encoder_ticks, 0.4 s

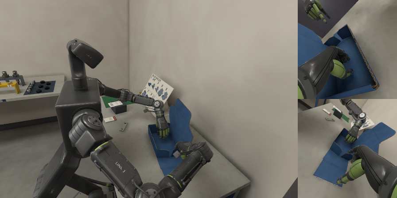R joints 52 54 -50 89 110 -73 -62, 474 -218 926, 0 18 -98, 10 98 18, 72, tips 17 -12 123, 15 106 124, 6 43 75, -10 40 67, -21 39 61. L joints 54 31 -63 83 88 -67 -51, 481 66 837, 0 -1 -100, 0 100 -1, 31, tips 15 -24 125, 21 -70 125, 4 -70 125, -12 -70 121, -27 -72 109. Torso joints 430. Base. Camera 96 -727 1569, 30 84 -45, 95 -31 5
2639,2662,1475,3058,3297,1222,1337,72,17,-12,123,15,106,124,6,43,75,-10,40,67,-21,39,61,2666,2399,1326,2996,3045,1290,1470,31,15,-24,125,21,-70,125,4,-70,125,-12,-70,121,-27,-72,109,430,0,0,2048

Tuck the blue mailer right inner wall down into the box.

2638,2655,1471,3073,3286,1233,1356,68,15,-8,124,15,102,125,6,43,75,-10,40,67,-21,39,59,2665,2394,1321,2986,3039,1291,1467,31,15,-24,125,21,-71,125,4,-70,125,-12,-71,121,-27,-72,109,430,0,0,2048
